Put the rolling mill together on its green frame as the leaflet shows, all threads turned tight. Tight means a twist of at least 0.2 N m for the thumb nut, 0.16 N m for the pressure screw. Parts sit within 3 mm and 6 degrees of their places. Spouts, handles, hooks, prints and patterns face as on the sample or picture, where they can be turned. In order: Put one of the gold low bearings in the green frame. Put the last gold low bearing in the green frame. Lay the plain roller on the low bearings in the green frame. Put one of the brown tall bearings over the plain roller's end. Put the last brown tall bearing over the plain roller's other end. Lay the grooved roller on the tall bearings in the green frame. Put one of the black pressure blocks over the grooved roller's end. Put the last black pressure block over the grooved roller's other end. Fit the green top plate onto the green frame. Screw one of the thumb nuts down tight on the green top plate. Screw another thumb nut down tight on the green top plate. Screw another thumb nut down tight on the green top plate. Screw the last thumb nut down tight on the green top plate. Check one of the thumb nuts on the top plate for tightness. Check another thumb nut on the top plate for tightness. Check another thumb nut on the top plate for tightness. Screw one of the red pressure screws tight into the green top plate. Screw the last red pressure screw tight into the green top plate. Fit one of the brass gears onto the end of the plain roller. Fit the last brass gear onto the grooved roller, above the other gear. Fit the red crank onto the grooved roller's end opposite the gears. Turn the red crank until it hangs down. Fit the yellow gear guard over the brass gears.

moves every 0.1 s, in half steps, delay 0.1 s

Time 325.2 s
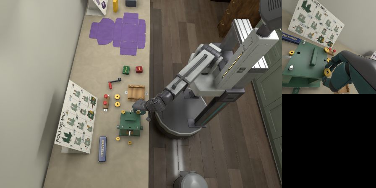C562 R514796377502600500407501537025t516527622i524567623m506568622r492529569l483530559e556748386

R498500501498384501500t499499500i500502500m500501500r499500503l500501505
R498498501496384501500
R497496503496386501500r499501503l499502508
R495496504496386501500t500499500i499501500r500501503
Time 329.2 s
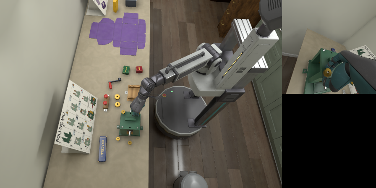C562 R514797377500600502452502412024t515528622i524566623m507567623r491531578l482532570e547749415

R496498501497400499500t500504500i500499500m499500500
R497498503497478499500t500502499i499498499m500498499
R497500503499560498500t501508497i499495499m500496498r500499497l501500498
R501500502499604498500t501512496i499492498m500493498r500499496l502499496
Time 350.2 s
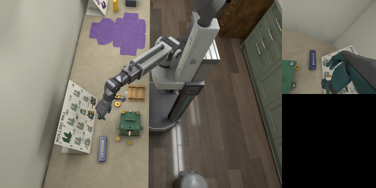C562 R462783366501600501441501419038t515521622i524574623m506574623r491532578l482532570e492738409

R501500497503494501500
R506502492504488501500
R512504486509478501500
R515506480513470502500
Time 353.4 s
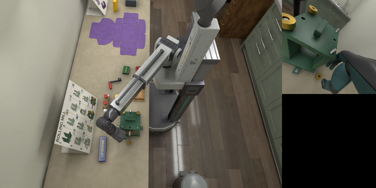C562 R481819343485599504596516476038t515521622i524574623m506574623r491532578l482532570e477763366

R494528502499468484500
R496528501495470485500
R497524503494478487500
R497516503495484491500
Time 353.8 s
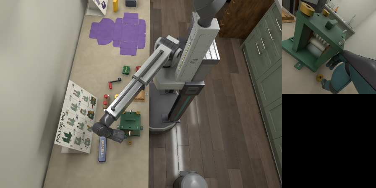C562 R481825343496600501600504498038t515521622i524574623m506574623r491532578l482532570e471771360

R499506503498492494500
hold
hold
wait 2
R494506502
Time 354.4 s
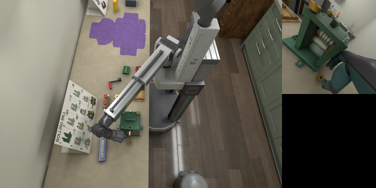C562 R481827343499600499600501503038t515521622i524574623m506574623r491532578l482532570e469774359

R492512501
R490524501502500499500
R492532501t500502500i500499500m500498500
R494534500t500505500i500496500m500495500
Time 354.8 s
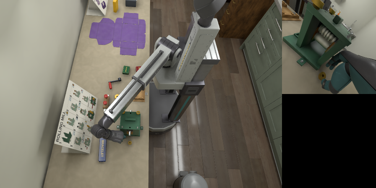C562 R480830343499600500600501503038t515521622i524574623m506574623r491532578l482532570e468776359

R496528501t500504500
R497520503t500505499i500499500m500497499r500499499
R499512503t500501500i499500500m500499500
Ri500499500
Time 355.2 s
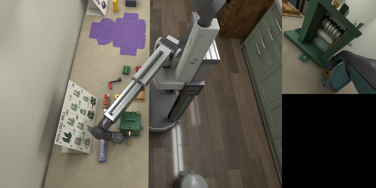C562 R479836343499600500600501503029t515526622i524571623m506569623r491531578l482532570e467782358

hold
Rt500501500m500498500
Rt500505500i500497500m500495500
Ri500496500m500495500
Rt500505500i500496500m500495500
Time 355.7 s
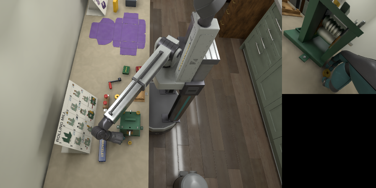C562 R479836343499600500600501503026t515527622i524569623m506567623r491531578l482532570e467782358

Rt500499500i500496500m500499500
Rt500499500i500496500
Ri500495499
Ri500495499
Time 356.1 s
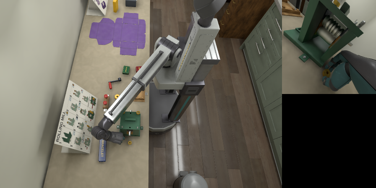C562 R479836343499600500600501503021t515528622i524564623m506565623r491531578l482532570e467782358

Rt501506499i499499500m500497499
Rt501511497i499499500m500495498r500499497l501500498
Rt501509498m500496499r500499496l502499496
R499492503i499496499r500499496
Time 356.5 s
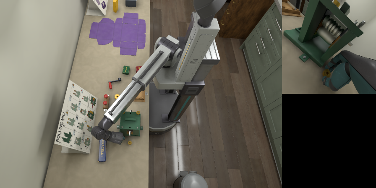C562 R479836343499600500600501503019t515529622i524563623m506564623r491531578l482532569e467782358

R499482503t501508497i499495499m500495498r500499496l501499496
R499476503t501509497m500494498r500499496l501499496
R499476503r500499496l501500496
R496484501t500509497m500495498r500499496l501500496
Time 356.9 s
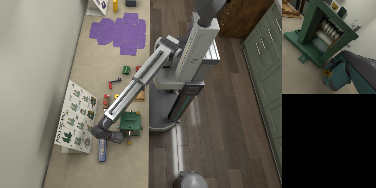C562 R479833343499600500600501503019t515530622i523563623m506564623r492529573l483531564e467780358

R496492501r500499496l501500497
Rr500499496l501500497
Rr500499496
R500498500500502500500
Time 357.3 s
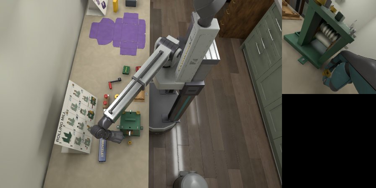C562 R479831343499600500600501503018t515530622i523563623m506564623r492528568l484530559e467778358

R501490497499506498500r500500497l500501499
R506482492497512499500
R509468482496522499500
R515456476494530500500
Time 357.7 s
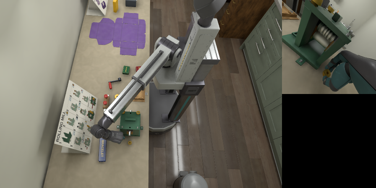C562 R480830342500600500600500498018t515530622i523563623m506564623r492528566l483531557e468777359

R518448471494534500500r500501498
R520444470491536499500t500510497m500494498
R520444470491538499500t501512497i499494499r500501498
R520444470492538501500t501513496m499493497
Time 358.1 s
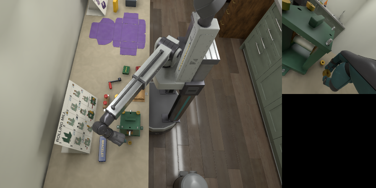C562 R484819336499600495597500474018t515530622i523563623m506563623r492528565l483531557e472768362

R520446470492536501500
R519446475492536501500
R515448487496538501500
R511450501498538501500
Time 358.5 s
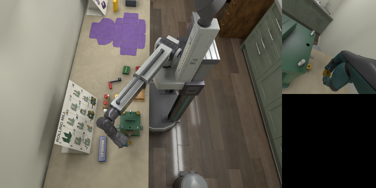C562 R488808329496600491586498449018t515530622i523562623m505563623r492529564l483531557e479758365

R504452520499538498500
R500456538503538497500
R493460557507536496500
R488464567506534494500
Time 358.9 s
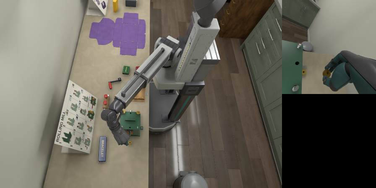C562 R490798332495600493568498427018t515530622i523562623m505563623r492529564l483531557e485750374

R486470574506532492500
R487478576508526493500
R487488563507516496500
R489496544505508496500
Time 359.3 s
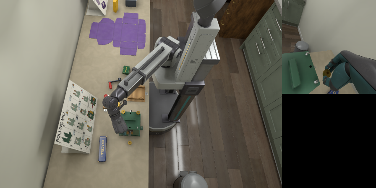C562 R488792347498600499549500413018t515530622i523562623m505563623r492529564l483531557e487745390

R493498523t500511497i500496499m501494498
Rt500509497i500497499m501496498
hold
Rm500495498
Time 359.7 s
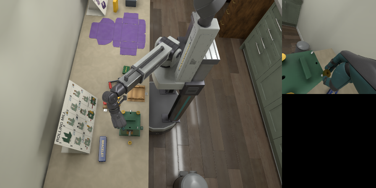C562 R487791353500600501546501411018t514530622i524562623m506563623r492529564l483531557e487744395

hold
hold
R499502503499500496500
R498504501499500492500
R498506501
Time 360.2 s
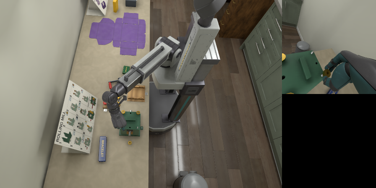C562 R487791353501600501546500411018t514530622i524562623m507564623r492529564l483531557e487744395

R498506501
R499506503
R499508503
R499510503
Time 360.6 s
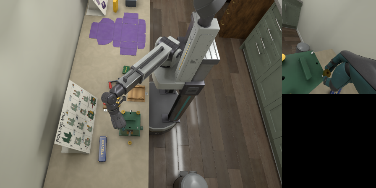C562 R487793353503600501546499411018t514530622i524562623m507564623r492529564l483531557e486746394

R497510503
R497508503
hold
R498502501t502509497
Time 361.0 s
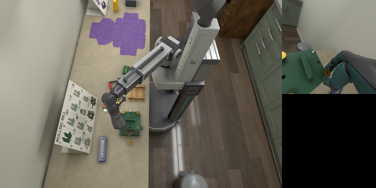C562 R487795353503600501546499411018t514530622i524562623m507564623r492529564l483531557e486748394

hold
hold
hold
hold
R499500503499500503500
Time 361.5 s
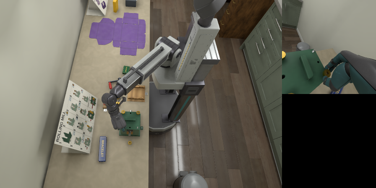C562 R487796353503600501546499411018t515530622i524562623m507564623r492529564l483531557e486748394

R497502505498508507500
R497502505500546506500
R497502503503588501500
R497502505502608499500t502510498i499495499m499493498
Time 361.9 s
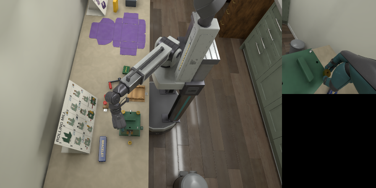C562 R487796353500600500526500403018t514530621i524563623m507564623r492529564l483531557e490748397

R499502504500612500500t503511497i499494498m499492497
R499500503501614502500t503512497
R499500503501614502500i498493498
R499502503499614503500
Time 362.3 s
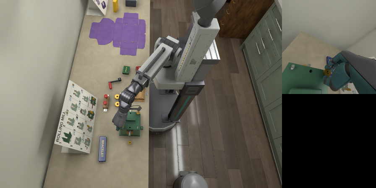C562 R487796353501600501447502415017t515531621i524563623m506564623r492529564l483531557e509748400

R499502503499614503500
R499502503501614502500
R496502501502616499500
R496502501502616499500
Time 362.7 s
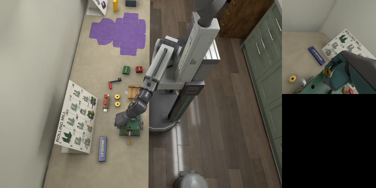C562 R487796353501600499402501481017t516531621i524564623m506563622r492529564l483531557e522748388

R496502501503614501500t501508498i499494499m500495499
R497502503503614501500t500503499i500498500m500499500r500500499
R497502503502600499500t500501500i500501500m500501500r500500501l501500500
R497502503502524499500t500500499i500501500m500501500r499500500l499500500
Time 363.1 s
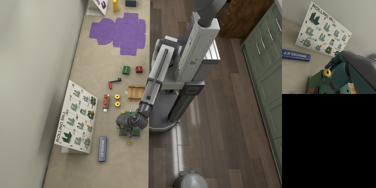C562 R487796353500600499419500558019t515530622i524564623m506563623r492529565l483531557e522748366

R497500503502440499500t501500500i500502500m500502500r500500499l499500500
R499498504500396500500t501500500i500502500r500500499l500500501
R499498503500386500500t500498500i500504500m500503500l501500500
R497500503500386500500t500497500i500504500m500503500
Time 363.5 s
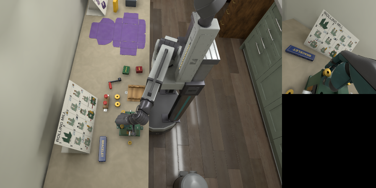C562 R487796353501600500402501521022t516528622i524566623m506566623r492529565l483531557e523748372

R497498503498386501500m500503500r500500501l500500502
R497498503496384501500t499498500m500502500r500500503l500499505
R499496503496386501500r499502509l500499508
R496496501496386499500m501501500l500500506
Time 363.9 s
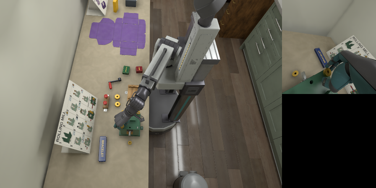C562 R487796353500600501419501441029t516526622i524569623m506569623r492529567l483531560e520749392

R494496502497386499500t500502500i499496500m501498500r499502509l499502510
R494498502497386499500t500505500i499493499m500495500
R496498501497386499500t500505500m500495500
R496498501497386499500t500505500i500498500m500495500
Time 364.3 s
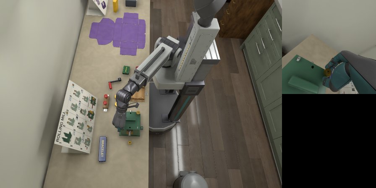C562 R487796353500600501489501401022t515528622i524566623m506566623r491531578l482532570e504749401

R496496501497400499500t500501500m500499500
R496496501499476496500t500505498i500497499m500497498r500500498l501500499
R497498503499562496500t500510496i499494498m500495497r500499496l502499496
R499500504499606498500t500511496m500495498r500499496
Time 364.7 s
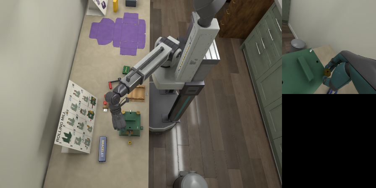C562 R487796353500600501528501404019t515530622i524564623m506565623r491531578l482532570e490748397

R499500503500614500500t501511496m500494498r500499496l502499496
R498498501500614500500i499494499m500492498r500499496l502500496
R498498501500614500500t502510497r500499496l501499496
R498500501500614500500r500499496l501499496
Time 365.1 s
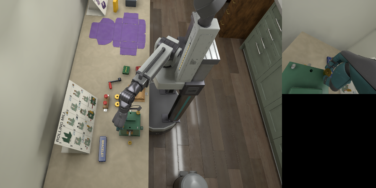C562 R487796353501600501448501414018t514532621i524564623m507565623r492530573l484531564e509749401

R496500501501614502500r500499496l500499496
R497500503503616501500t502511497r500499496
R496500501503616501500r500499496
R496500501503616501500r500500496l501501498
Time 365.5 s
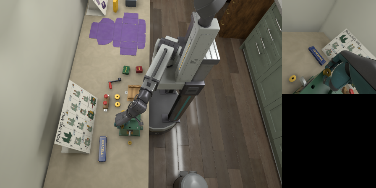C562 R487796353501600499402501481018t516531621i524564623m507565623r492528569l483530559e522749388

R497500503502614499500t501509497i499496499m499495498r500500497l500501499
R497500503502614499500t500503499i500499500m500499500r500500501l500500501
R497500503502600499500t500501500i500501500m500501500
R498500501502522499500t500501500i500501500m500502500
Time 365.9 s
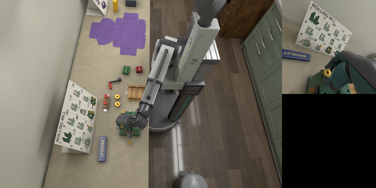C562 R487796353500600499419500559019t515529622i524564623m506564623r492528568l483530558e522748367

R498500501502438499500t501500500i500502500m500502500
R499500504502396499500
R497498503500386500500t500497499i500503500m500503500
R497498503500384500500t499497499i500503500m500503500
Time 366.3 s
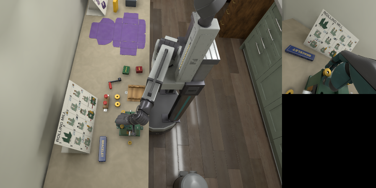C562 R487796353500600500402500521023t516528622i524566623m506566623r492528569l483530559e523748372

R499498503498384501500
R498498501498384501500i500502500m500502500r500501503l500500504
R496498501496384501500t500499501r500502505l499501508
R496496501496384501500r500502506
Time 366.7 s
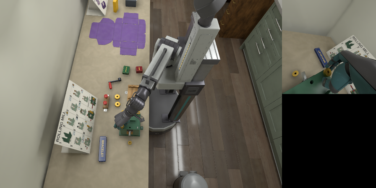C562 R487797353501600502419501441029t515526621i524569623m507570623r492529571l483530561e520749392

R495496504497386499500r499502505l500501504
R494496502497386499500l500501502
R496496499497386499500t500502500i500499500m500498500r500501503l500502504
R496496499497384499500t500506500i500496500m500495500
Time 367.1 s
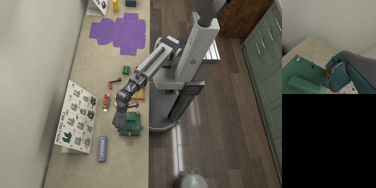C562 R487797353500600502488502401030t515525622i524569623m507570623r491531577l482531567e504749401

R496498501497390499500m500495500r500500501l500501503
R496498501497430497500t500505500i500496500m500495500
Rt499500500i500496500m500496500
R496498501499494498500t500505498i499499500m500498499r500500499
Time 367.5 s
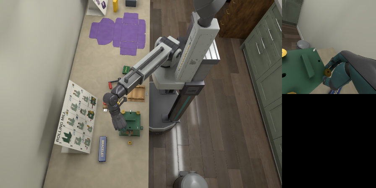C562 R487796353500600500548500412021t516529623i524565623m506565623r491531579l482532570e488748395

Rt500511496i499497499m500496498r500499496l501499497
Rt501515495i499495498m499494497
Rr500499496l502499496
Ri499493499m500493498r500499496l502500496
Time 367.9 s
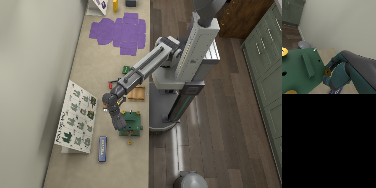C562 R487796353500600500549500413019t516531622i524565623m506564623r491531576l482531567e487749394

R498498501500526500500r500499496l502500496
R498498501500570500500r500499496l501499496
R499498503500602500500r500499496l500499496
R499498503500612500500
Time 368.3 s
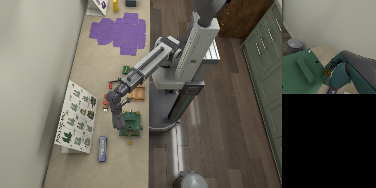C562 R487796353500600501518501402018t516531622i524564623m507564623r492529572l484531562e492749398

R498498501500614500500m499493497r500499496l500500497
R499498503499614503500r500499496
R497498503499614503500
R496500501501614502500i499495498r500500496l500501499
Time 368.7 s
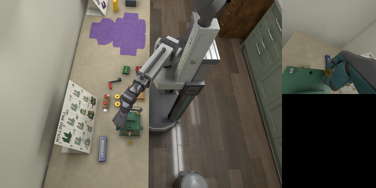C562 R487796353501600500440501420018t515531622i524564623m506565623r492528568l483530558e511749400

R496500501503614501500
R496498501500614500500
R497498503500614500500
R497498503502616499500r500501497l501500500
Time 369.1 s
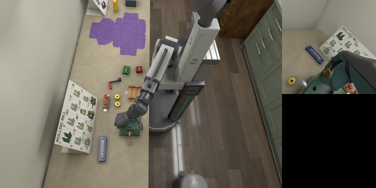C562 R487796353501600499400501490018t516531622i524564622m506564623r492528565l483531557e523749386

R495498504504616499500t500507498i499497500m500497499r500500499
R497498503504614499500t499500500i500500501m500501500r500500501l500500501
R497498503502564499500t500500499i500501500r500500501l500500501
R497500503502476499500t501500500i500501500m500501500
